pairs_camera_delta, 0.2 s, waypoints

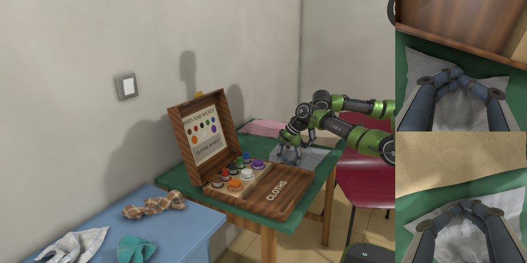R 518 61 1315, 11 94 33, 63 20 -75, 0, tips 0 -9 145, 12 8 146, -12 8 147. L 389 135 1157, 11 94 33, -89 -5 46, 0, tips 0 3 140, 12 -7 144, -12 -7 144. Base. Camera 1357, -10 -93 -34

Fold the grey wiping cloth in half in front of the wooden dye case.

R: position x=+0 y=+2 z=+1 rotation rx=-0.1 ry=+0.0 rz=-0.1 grip=+1 thumb thumb_x=+0 thumb_y=+3 thumb_z=+1 index index_x=+0 index_y=-5 index_z=+0 middle middle_x=+0 middle_y=-5 middle_z=+0 | L: position x=+0 y=+1 z=+1 grip=+1 thumb thumb_x=+0 thumb_y=-8 thumb_z=-4 index index_x=+0 index_y=+11 index_z=-4 middle middle_x=+0 middle_y=+11 middle_z=-4 | base forward=+0 left=+0 turn_left=+0.0
